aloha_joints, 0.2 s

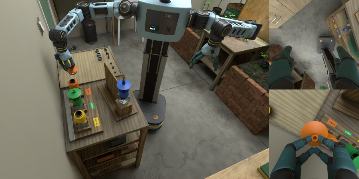R joints 35 84 -39 87 -95 86 119, 419 -531 1024, 0 0 -100, 46 89 0, 10, tips 18 -11 130, 19 15 130, -19 5 130, -19 -5 130. L joints 90 80 -73 133 -78 103 -36, 341 277 1153, 0 0 -100, 0 -100 0, 112, tips 19 66 131, 19 -66 131, -19 -66 131, -19 66 131. Torso joints 802. Base. Camera 1124 5 1708, -67 -9 -74, -19 98 5
[1.579, 1.393, -1.265, 2.317, -1.354, 1.800, -0.622, 1.00, 0.019, 0.066, 0.131, 0.019, -0.066, 0.131, -0.019, -0.066, 0.131, -0.019, 0.066, 0.131, 0.618, 1.470, -0.677, 1.525, -1.654, 1.509, 2.071, 0.09, 0.018, -0.011, 0.130, 0.019, 0.015, 0.130, -0.019, 0.005, 0.130, -0.019, -0.005, 0.130, 0.802, 0.000, 0.000, 0.000]

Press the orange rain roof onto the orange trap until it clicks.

[1.579, 1.394, -1.265, 2.316, -1.353, 1.800, -0.623, 1.00, 0.019, 0.066, 0.131, 0.019, -0.066, 0.131, -0.019, -0.066, 0.131, -0.019, 0.066, 0.131, 0.875, 1.233, -0.701, 1.395, -1.822, 1.726, 2.103, 0.00, 0.018, 0.007, 0.121, 0.019, -0.015, 0.113, -0.019, -0.021, 0.113, -0.019, 0.022, 0.112, 0.802, 0.000, 0.000, 0.000]
